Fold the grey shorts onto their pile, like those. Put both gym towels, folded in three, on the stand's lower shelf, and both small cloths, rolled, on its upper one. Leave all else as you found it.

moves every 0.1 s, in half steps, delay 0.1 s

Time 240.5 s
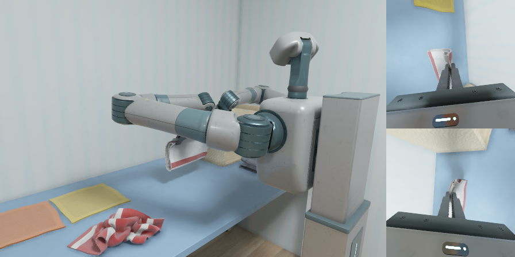C512 R510586594455577545554564446008e596534627 L480586562454577545446436554006e443533481

R501498498
hold
hold
hold
hold
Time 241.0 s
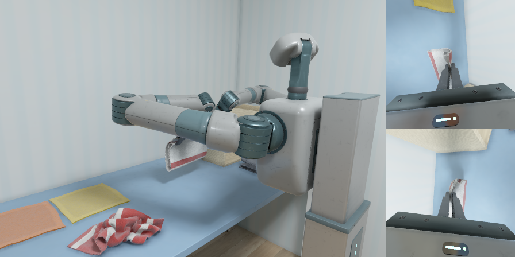C512 R510586594455577546554564446008e596534627 L480586562454577545446436554006e443534481

hold
B496497499
B490493497
B483488495
B476483494
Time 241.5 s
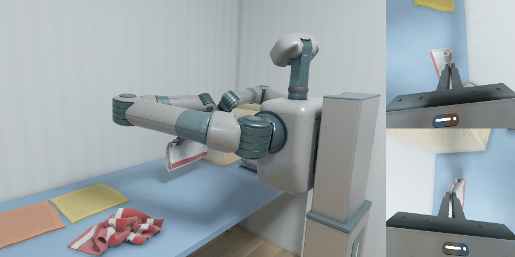C512 R512587594455577546554564445008e598534627 L482587562455577545446436555006e445534481

B470478492
B464475490
B458471488
L501498498 B454468487
B450465487
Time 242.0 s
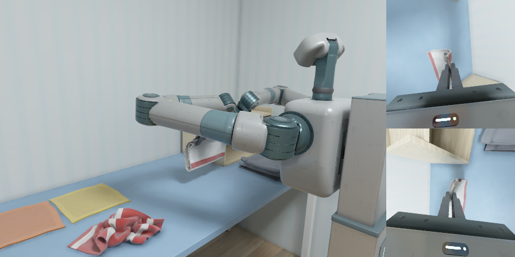C512 R538586592457577547552564444008e624534623 L506587562456577547448436556006e466534483

B447463486
B444461485
B443460484
B442460484
B442460484
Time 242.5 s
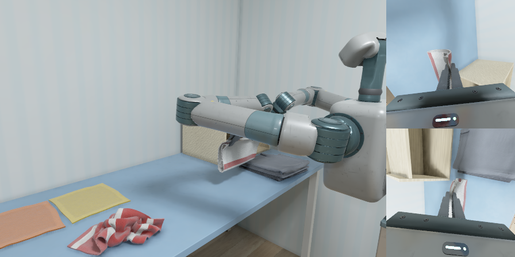C512 R579586589459577549549564441008e667534614 L546586560459577549451436559006e502534483

B443461484
B446462485
B449464486
B452467487
B456470488
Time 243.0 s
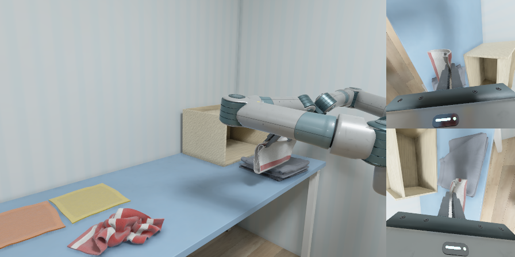C512 R622586582462577552545564438008e711534603 L587586555461577551455436562006e539534481

B462473489
B468477491
B474482493
B480486495
B487491496
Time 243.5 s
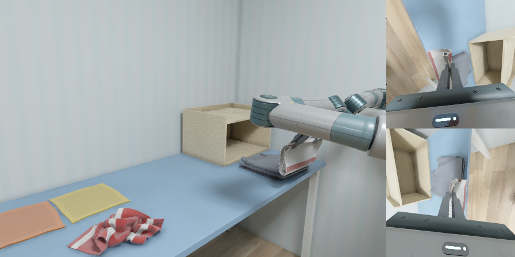C512 R650586577464577553543564437008e740534594 L614586551463577553457436563006e563534479

B494496498
hold
hold
hold
hold
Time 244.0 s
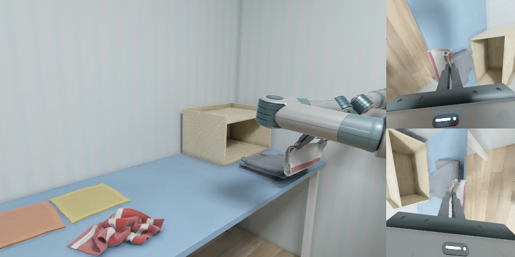C512 R654587576464577553543564436008e745534592 L618587551464577553457436564006e567534478

hold
hold
R498498503 L499498502502500501500
R488500528505498504500 L490500525505498504500
R477502558509494507500 L480502553509494507500
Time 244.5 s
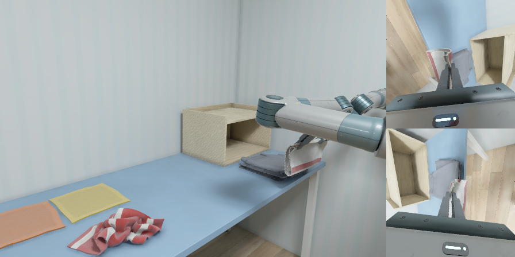C512 R655586576464577553543564436008e745534592 L619586550464576553457436563006e567534478

R468502582514492511500 L474502574513492513500
R464502594516492512500 L472502583514492514500
R462502595516492512500 L469500583517492514500
R461502594517492514500 L469500583517494514500
R459502593517492514500e530530504 L468500582517492514500
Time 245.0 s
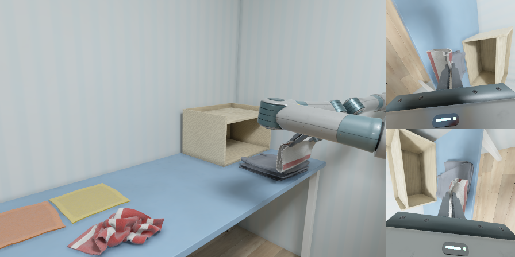C512 R648587591457570557541572444008e751539593 L614587565456570557459428556006e570537484

R459502590517490514500e524526502 L468502582517492514500
R459500593517490514500 L468500582517492514500e527516534
R459502593517490514500 L468502582517492514500e525512530
R458500592517490514500 L465498582517492514500
R459502590517490514500 L465500582517492514500
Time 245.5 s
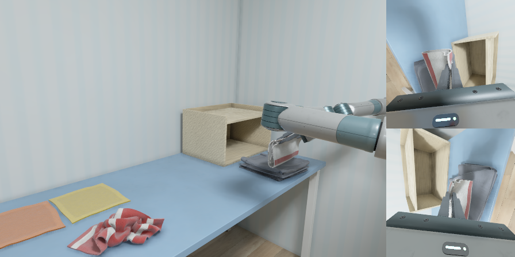C512 R640588611448559562537581455008e756544594 L607588582447559561463419545006e575540490

R456500590519490515500 L462498582517492514500
R456500590519492515500 L464502581520492513500
R453502588519492515500e486536499 L461502581519494515500
R451502587518494517500e478536498 L459502580520496516500
R450502585519496518500e474540497 L456502580520498516500
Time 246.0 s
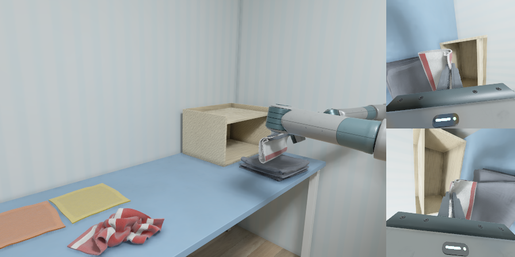C512 R631589628440547564532588466008e756551594 L600589598439547563468412535006e582544497

R450504585519498518500 L452504579520498516500
R447504583521498519500 L451504581521500519500
R444502583521500519500 L446502580521500519500
R444504580521500522500 L448504578521502522500e537536527
R442502579521500522500 L446504577522502520500
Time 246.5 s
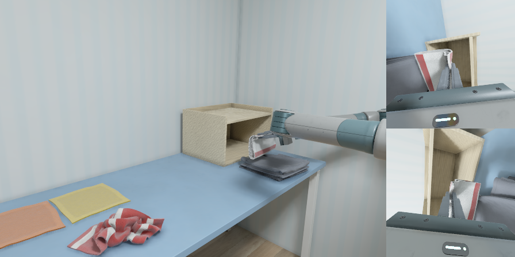C512 R620590648433529568521596479008e749560593 L589590617432529567480404521006e588550503

R440504578521500522500 L443502578522502520500
R442504576522500520500 L442504576522500520500
R442504576522500520500 L442504576521500522500
R445506572521500519500 L445506572519500521500
R461508548514500514500 L463502550516502515500
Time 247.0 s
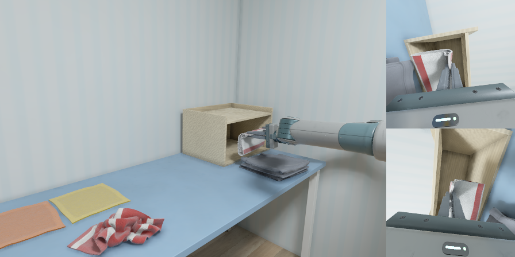C512 R608591666430509571507600494008e735575588 L577592634429509570494400507006e598559510

R480510522 L478500524
L493496505
L498494496502500501500
hold
hold
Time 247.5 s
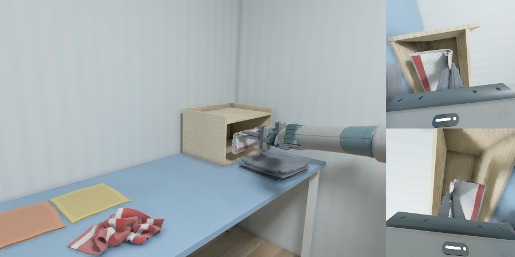C512 R603592672430500571501600500008e725583583 L573592641430500571500400500006e605564513

hold
hold
R502492494
hold
L499496494
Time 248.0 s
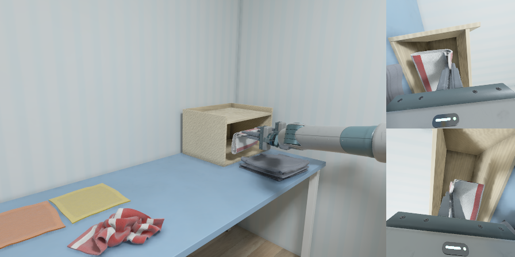C512 R603592672430500571501600500008e725583583 L573592641430500571500400501006e605564513

hold
hold
hold
hold
hold
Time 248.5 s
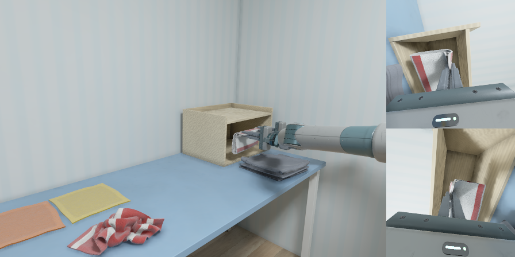C512 R603592672430500571501600500008e725583583 L573592641430500571500400500006e605564513

hold
hold
hold
hold
hold
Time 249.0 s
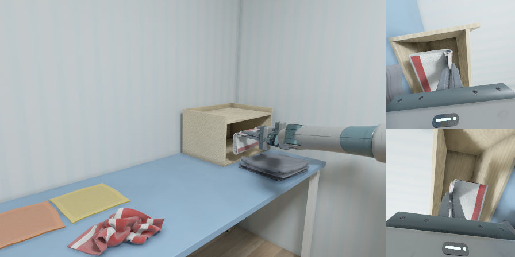C512 R603592672430500571501600500008e725583583 L573592641430500571500400500006e605564513

hold
hold
hold
hold
hold
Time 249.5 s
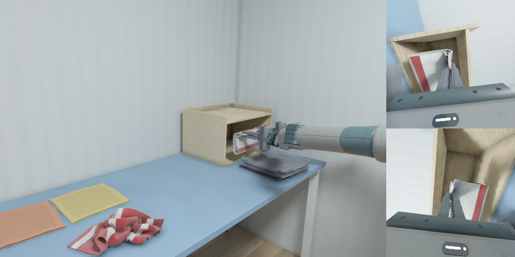C512 R603592672430500571501600500008e725583583 L572592641430500571500400500006e605564513

hold
hold
hold
hold
R496514502 L494514501
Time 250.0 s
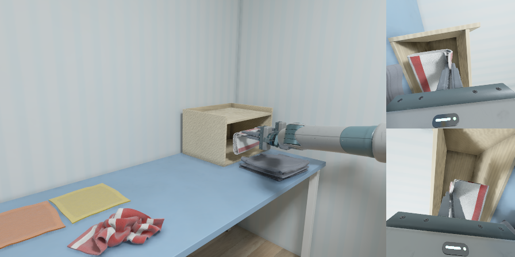C512 R603592672430500571501600500008e725583583 L573592641430500571500400500006e605564513

R489532507502500501500 L489534507
R484548510e443536465 L486550512
R484552510 L486552512
R491538505 L489536507
L496518499
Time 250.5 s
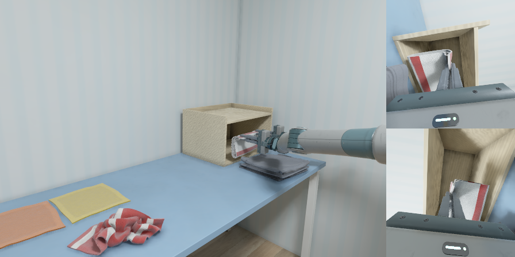C512 R600599674430500571500600500008e719588579 L570599643429500571500400500006e610570514

R501502496500500500500
hold
R502494494
hold
hold
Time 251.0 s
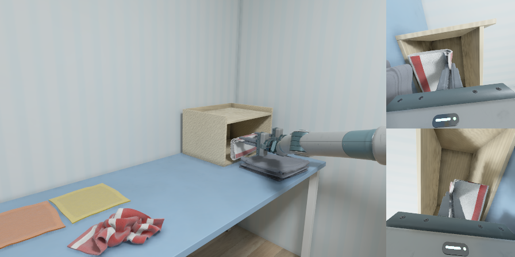C512 R600602675429500571500600500008e716589577 L570602643430500571500400500006e612572515

hold
hold
hold
hold
hold
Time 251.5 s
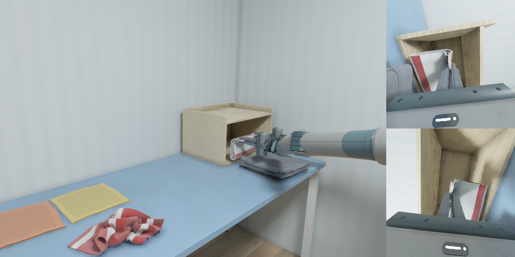C512 R600602675429500571500600500008e716589577 L570602643430500571500400500006e612572515

hold
hold
hold
hold
hold
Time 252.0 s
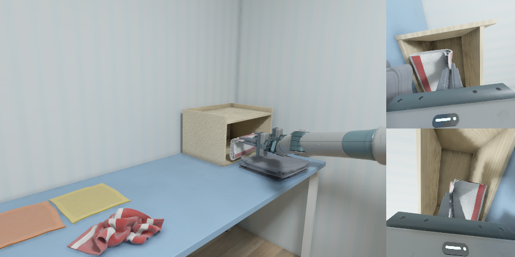C512 R600602675429500571500600500008e716589577 L570602643430500571500400500006e612572515

hold
hold
B501500500
B506500500
B513499500
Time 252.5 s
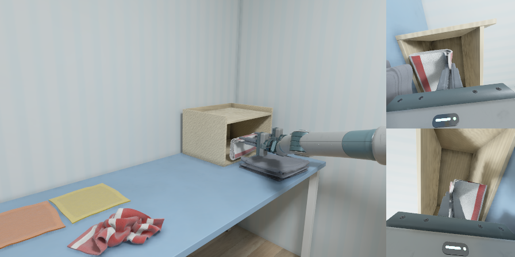C512 R600602675429500571500600500008e716589577 L570602643430500571500400500006e612572515

B520499500
B525499500
B531500499
B535499499
B539499500
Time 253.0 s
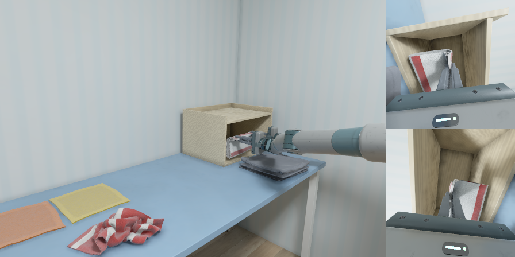C512 R594602685430500571500600500008e710589586 L564602653430500571500400501006e607572525

B543499500
B546499499
B548499499
B550499500
B551499500
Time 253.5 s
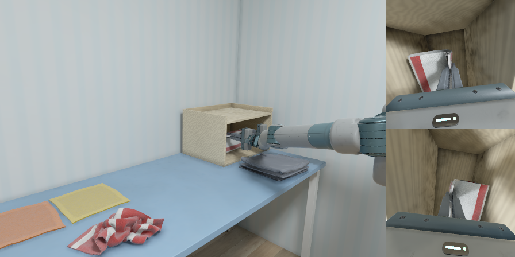C512 R582602705430500571500600500008e698589606 L552602673430500571500400501006e594572545

B551499500
B550499500
B548499499
B546499499
B543499500
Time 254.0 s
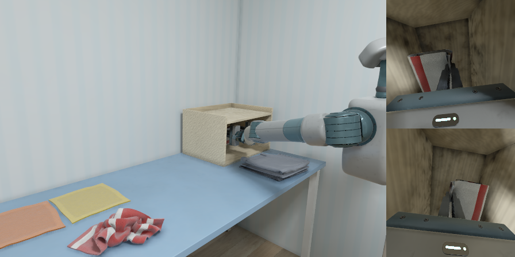C512 R567602728430500571500600500008e683589630 L537602697430500571500400501006e579572568

B539499500
B535499500
B530499500
B525499500
B519500499
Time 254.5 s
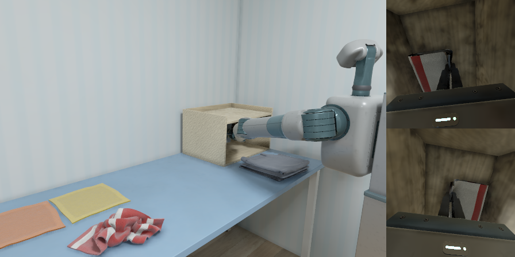C512 R557602746430500571500600500008e673589647 L526602714430500571500400501006e568572585

B513500499
B507500500
hold
R505492491
hold
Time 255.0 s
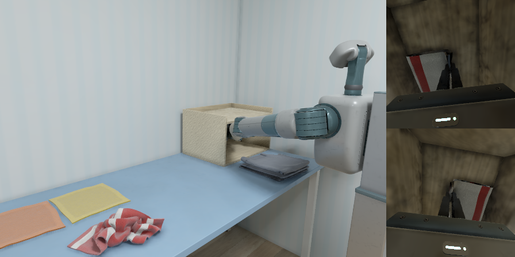C512 R553602751430500571500600500008e669589652 L523602720430500571500400500006e565572591

hold
hold
hold
hold
hold
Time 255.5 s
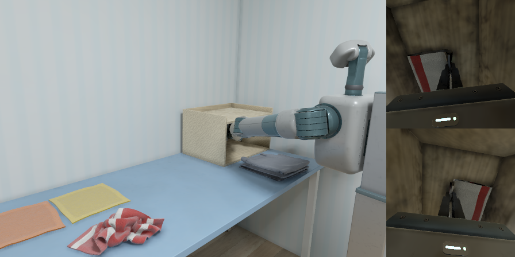C512 R554602751430500571500600500008e670589652 L523602719430500571500400500006e565572591

R502496494
hold
R503502493 L502504494
R506514489 L505518491
R510526485 L508530486
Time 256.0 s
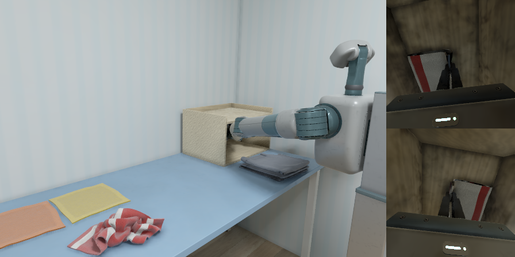C512 R554602751430500571500600500008e669590652 L523602719430500571500400500006e565572591

R513534480498498499500 L512536482501498498500
R516534477497498498500 L516536480498498496500
R520532475494500495500 L519534477497498495500
R523530475493500492500 L520534475494500495500
R524530473493500492500 L521534473492500494500
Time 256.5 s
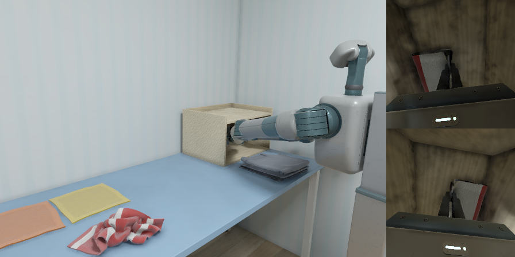C512 R556610748429502571501600498008e673594651 L526610717429502571498400501006e565576590

R525530472492500491500 L522534472492500491500
R524530470490500490500 L525532472490500490500
R525530472489500488500 L524530470489500488500
R528532471487500487500 L525530472487500487500
R527532470486498486500 L527528470487500487500e482492491
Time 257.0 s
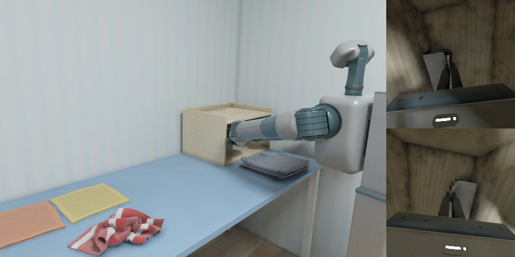C512 R561616743430511571508599492008e682592656 L531617712430511570492401508006e560577587

R529530470486498486500 L527528470487500487500
R528528468486500486500 L528526468487500487500
R529528467486500486500 L529528470486500486500
R528526468486500486500 L529526467486500486500
R529526467486500486500 L529524467486500486500
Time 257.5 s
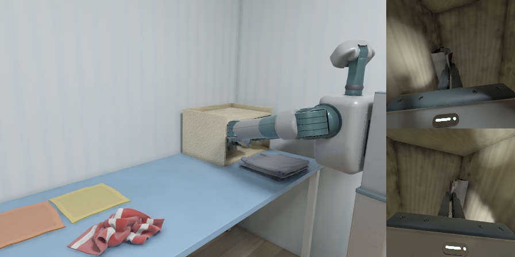C512 R567623737432524569517597483008e690586660 L536623706432524569483403517006e556575585

R526520474489500488500e514464514 L525520472487500487500
R515512481492498491500e505472509
Re495480506
L501500496
hold
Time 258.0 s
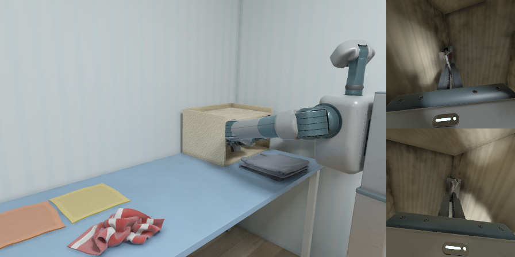C512 R571627733433534567524594476008e694580663 L541627702434534567477406524006e553575583

hold
hold
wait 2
L497498498
hold
R498498496
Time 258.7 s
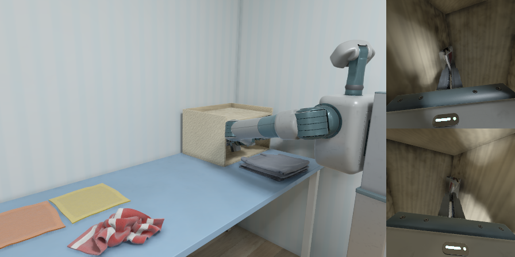C512 R571627733433534566524594476008e694579663 L541627702434534567476406524006e553575583

hold
hold
L500496497500500497500
R500496497500500500505 L500496497501500498503
hold
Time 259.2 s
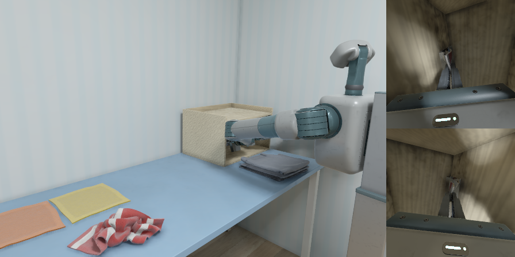C512 R571627733433534566524594476008e694580663 L540627702434534567476406524006e553575583

R500498497500500500503 L501498496500500500508
hold
R502498497500500500508 L501500496500500500509
hold
R502498497
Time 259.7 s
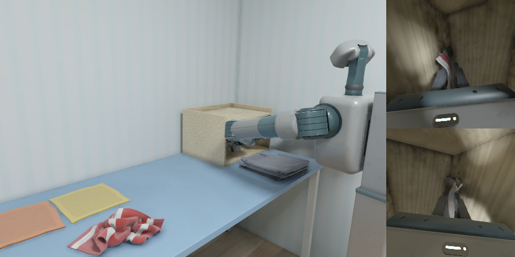C512 R571627733433534566524594476026e694580663 L541627702434534567476406524026e553575583

hold
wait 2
B499500500
B490499500
B476496500
B464494500
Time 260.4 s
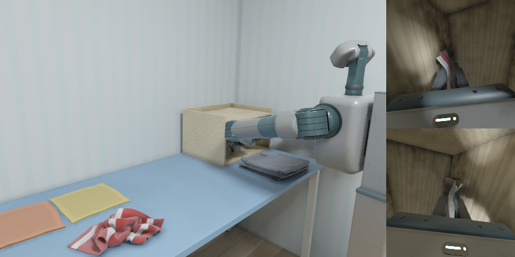C512 R572628732433535566524594475026e695580662 L541628701434534567476406524026e554575582

B461494500
B469495500
R494504501 L497504500 B485498500
hold
hold
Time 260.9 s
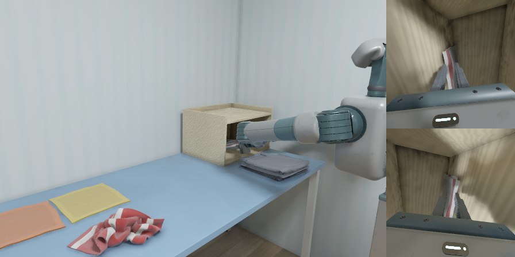C512 R584626718433534566523594476025e706580650 L554626687434533567476406523026e565575570

hold
hold
hold
hold
hold
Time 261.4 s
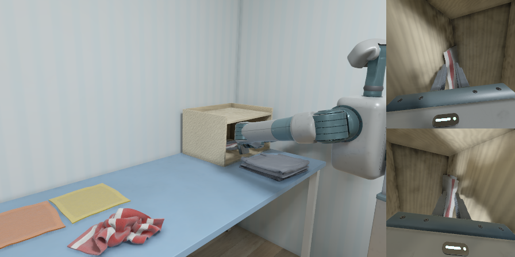C512 R583627720433534566524594476025e706580650 L552627689434534567476406524026e564575570

hold
hold
hold
hold
hold
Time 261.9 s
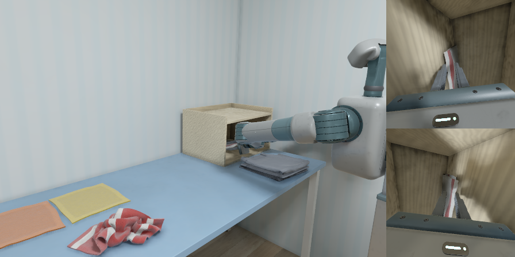C512 R582628720433534566524594475025e706580650 L552628689434534567476406524026e564575570

R499478494505500504500 L499480494505500504500
R497460490509500507500 L502460491508500509500
R497444488511500512500 L500444490511500512500
R497440488513500513500 L502438491511500512500
R497438490513500513500 L499438494511500512500
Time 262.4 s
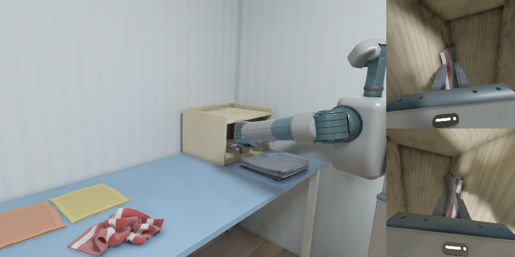C512 R582623719432530567521595479025e707581650 L552623688433529568479404521026e563574570

R497438495514500511500 L498438496513500513500
R497436498513500513500 L497440498513500513500e499482504
R496438499513500513500 L496438499513500513500
R497438500513500513500 L494436501511500512500
R494440501511500512500 L494440501513500510500
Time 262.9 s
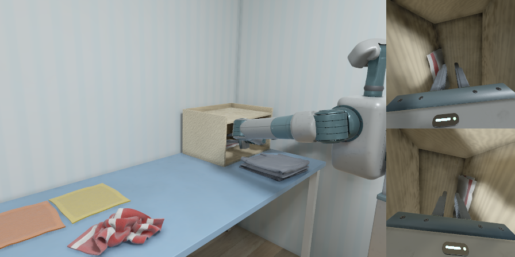C512 R582611718430518569513598487025e710582650 L552611688431517570488402513026e561570570

R497456500e494498501 L497458500
R498474499505500504500e490496503 L498476499
hold
R500494497
hold
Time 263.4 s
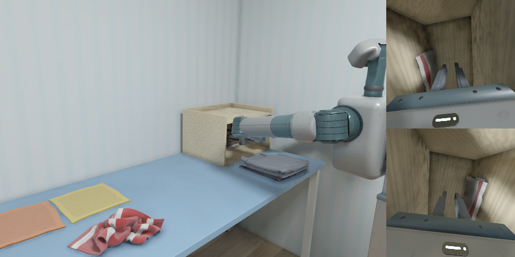C512 R581603719430511570508599492025e710582650 L551603688430511571492401507026e560568570

hold
B497500500
B488499500
R501496496 B474498500
B461496500
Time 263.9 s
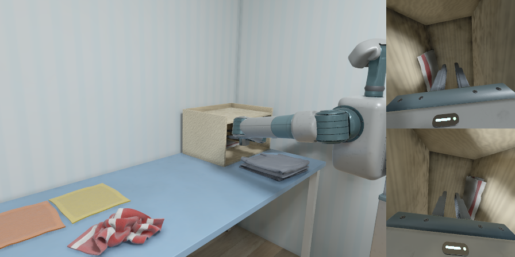C512 R582604717430511570508599492025e711582648 L553604686430511571492401508026e561567568

B450495500
B443495500
B439495500
B439495500
B441495500
